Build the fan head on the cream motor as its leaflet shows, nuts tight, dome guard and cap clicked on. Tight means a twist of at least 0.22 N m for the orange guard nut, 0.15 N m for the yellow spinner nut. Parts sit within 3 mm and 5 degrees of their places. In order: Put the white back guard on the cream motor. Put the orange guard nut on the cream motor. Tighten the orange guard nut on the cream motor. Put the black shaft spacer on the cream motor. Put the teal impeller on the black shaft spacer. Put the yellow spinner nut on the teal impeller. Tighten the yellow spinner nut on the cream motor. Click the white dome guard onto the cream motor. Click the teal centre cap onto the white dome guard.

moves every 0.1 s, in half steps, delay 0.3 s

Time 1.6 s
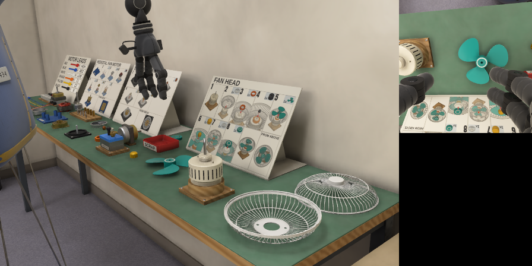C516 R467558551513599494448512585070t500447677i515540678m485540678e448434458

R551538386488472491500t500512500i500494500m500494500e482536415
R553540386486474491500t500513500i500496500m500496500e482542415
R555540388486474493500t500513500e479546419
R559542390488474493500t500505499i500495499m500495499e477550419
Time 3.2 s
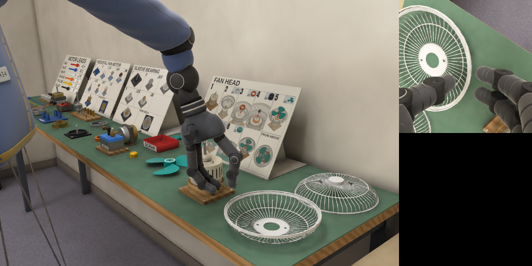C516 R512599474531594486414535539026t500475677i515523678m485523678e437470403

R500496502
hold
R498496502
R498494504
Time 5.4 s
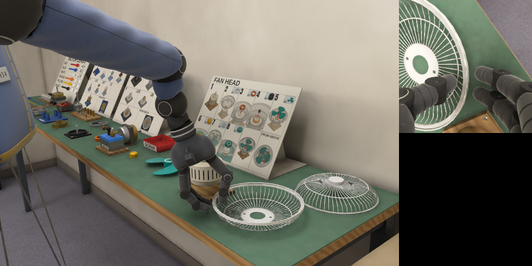C516 R507614479534594497406535507019t500478677i515520678m485520678e433493391

Rt500505500i500494500m500494500
R498498500t500505500i500494500m500494500
Rt500505500i500494500m500494500
Rt500501500i500499500m500499500
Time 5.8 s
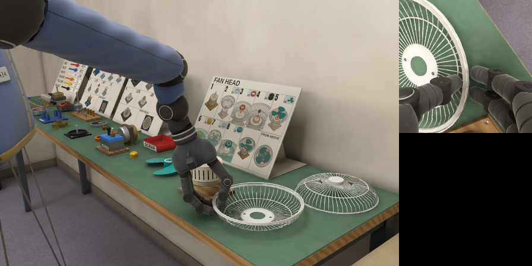C516 R507615479535594497407535507008t500484677i515515678m485515678e433494391

Rt500511495i500492496m500492496
Rt500523487i500482491m500483491
Rt500533479i500474486m500474486
Ri500475486
Ri500474486
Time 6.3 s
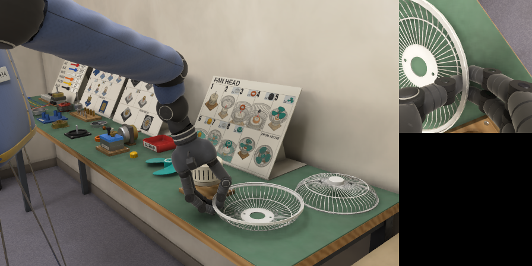C516 R507615479535594497407535507000t500490676i515509678m485509678e433494391

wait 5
R496496502
hold
hold
R498492502
R498480502
R498466502
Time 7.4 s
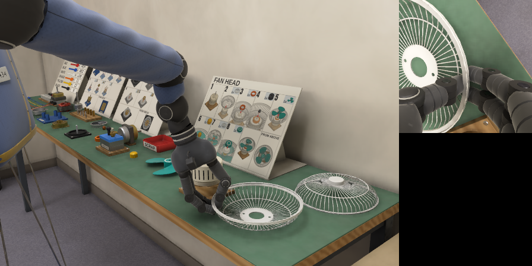C516 R507615479535594497407535507000t500491675i515508677m485508677e433494391

R498452504
R498446504
R498460502
hold
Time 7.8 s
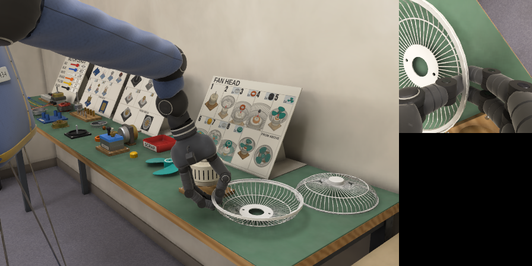C516 R507611479535594497407535507000t500491675i515508677m485508677e432493391

hold
hold
hold
R498496502500500498500
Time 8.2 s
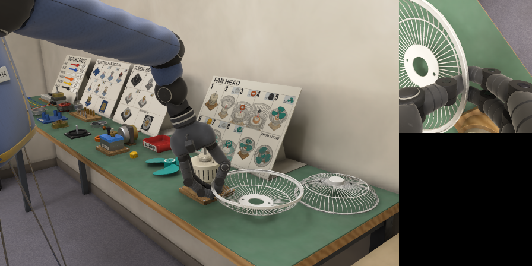C516 R507605479535594497406535507000t500491675i515508677m485508677e431490390

R496484504
R496464508500502498500e496484502
R491440518500506498500e501468512
R487422531498512498500e511458522
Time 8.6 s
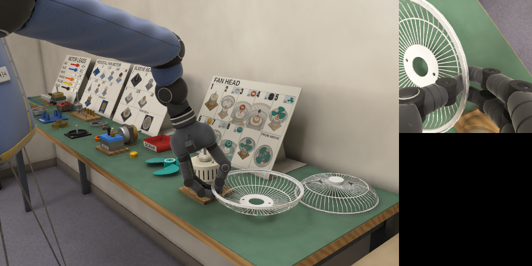C516 R507605479535594497407535507000t500491675i515508677m485508677e431490390

R480416545498518500500e524452539
R476418557498522500500e532442551
R475424563498524498500e537442562
R473430567498526498500e535422574
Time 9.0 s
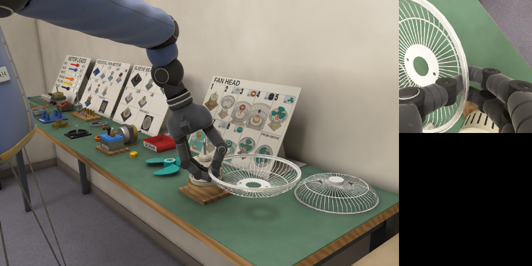C516 R505595482535593496407536512000t500491675i515508677m485508677e432483392

R469436571498526498500e528388597
R467438577498528498500e521376609
R463440580498528498500e523402607
R460448582498528498500e528432603
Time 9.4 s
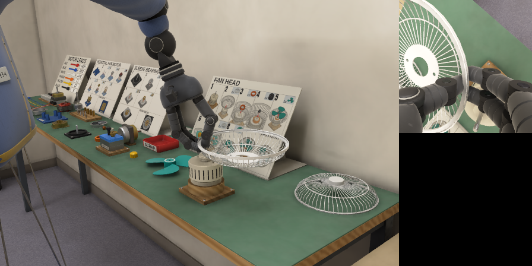C516 R500578495535593489411536529000t500491675i515508677m485508677e438469405

R460456582498526496500e523434607
R458468582498522496500e513424617
R457476580498520498500e505428616
R457490576498516498500e497432616
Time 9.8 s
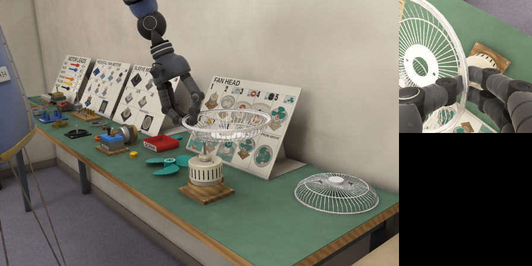C516 R492567511534592481420539545000t500491675i515508677m485508677e443447428

R463506562498512498500e489438608
R472520541e493458580
R483532521e508494540
R494540508502500500500e523520515
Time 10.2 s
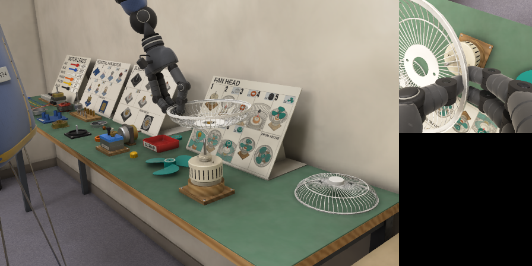C516 R484564527533591475427541555000t500491675i515508677m485508677e444432454

R498538502e524526505
R498518502
R496502504
hold
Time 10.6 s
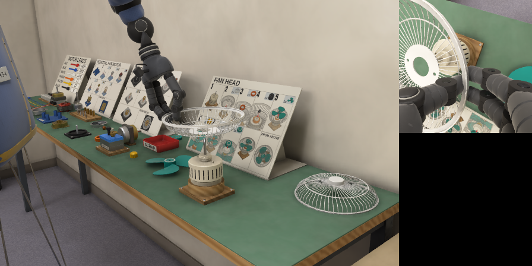C516 R481570531532591474428541556000t500491675i515508677m485508677e445428466

hold
hold
hold
R498498502
